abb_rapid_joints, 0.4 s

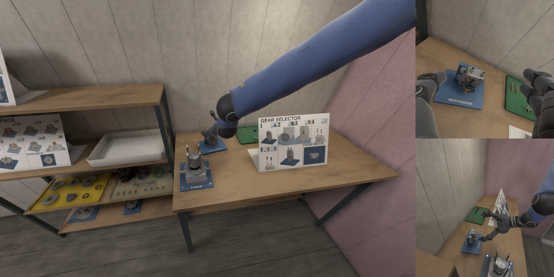R joints 125 7 -125 122 -47 -45 -117, 776 149 1035, 81 30 -51, 53 -76 39, 135, tips 0 -80 177, 15 78 179, -15 78 179. Torso joints 623. Base. Camera 139 21 1452, 76 21 -62, 27 -96 0
MoveAbsJ [124.7,6.8,-124.9,122.5,-47.3,-44.9,-117.1], vmax, fine, tool0;
g_MoveTo 134.6;
Set_thumb [0.0,-79.5,176.8];
Set_index [15.2,77.7,178.6];
Set_middle [-15.2,77.5,178.6];
Set_torso [623.5];
Set_base [0.0,0.0,0.0];

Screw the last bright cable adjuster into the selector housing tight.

MoveAbsJ [122.8,8.7,-115.3,107.6,-54.6,-6.2,-124.8], vmax, fine, tool0;
g_MoveTo 110.1;
Set_thumb [0.0,-68.9,176.6];
Set_index [15.2,60.3,178.3];
Set_middle [-15.2,60.5,178.3];
Set_base [-0.1,0.1,0.0];
